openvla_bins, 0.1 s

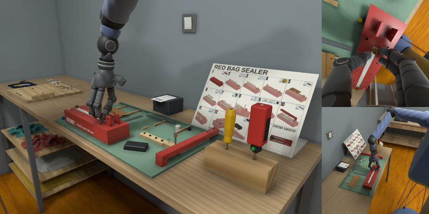R -229 24 940, -15 94 29, -42 21 -88, 20, tips 0 -22 176, 15 20 178, -15 20 178. Camera 406, 0 -95 -30

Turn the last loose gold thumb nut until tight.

128 130 129 128 128 128 32 128 130 128 128 126 128 128 126 128
